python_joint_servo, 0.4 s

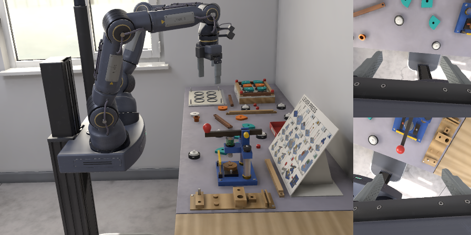R joints -16 19 5 74 -20 93 -6, 463 -174 433, 0 0 -100, 45 -89 0, 110. L joints -12 23 0 70 -20 91 12, 497 219 411, 0 0 -100, 0 -100 0, 110. Torso joints 579. Base. Camera 409 -1522 772, -5 94 -34, 100 4 -5
right.servo_j([-0.272, 0.338, 0.084, 1.299, -0.353, 1.629, -0.113])
right.gripper.move(0.110)
left.servo_j([-0.204, 0.401, -0.005, 1.229, -0.341, 1.584, 0.208])
left.gripper.move(0.110)
torso.move(0.579)
base.move(0.000, 0.000, 0.000)

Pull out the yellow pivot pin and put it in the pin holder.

right.servo_j([-0.248, 0.373, 0.094, 1.298, -0.361, 1.593, -0.212])
right.gripper.move(0.070)
